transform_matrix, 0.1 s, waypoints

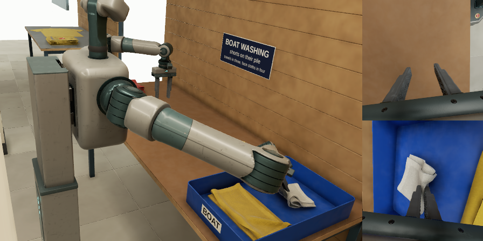R 706 -363 860, 59 0 -81, -81 -1 -59, 8. L 529 436 1011, 0 0 -100, -100 -2 0, 59. Base. Camera -241 -1088 1611, 47 79 -40, 87 -48 8
right matrix: 0.009 -0.808 0.589 0.706 -1.000 -0.008 0.005 -0.363 0.000 -0.589 -0.808 0.860; gripper: 0.008
left matrix: 0.017 -1.000 0.001 0.529 -1.000 -0.017 0.002 0.436 -0.002 -0.001 -1.000 1.011; gripper: 0.059
base: 0.000 0.000 0.000

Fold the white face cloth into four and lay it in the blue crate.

right matrix: 0.009 -0.786 0.618 0.692 -1.000 -0.005 0.008 -0.363 -0.003 -0.618 -0.786 0.848; gripper: 0.005
left matrix: 0.017 -1.000 0.001 0.529 -1.000 -0.017 0.001 0.436 -0.001 -0.001 -1.000 1.010
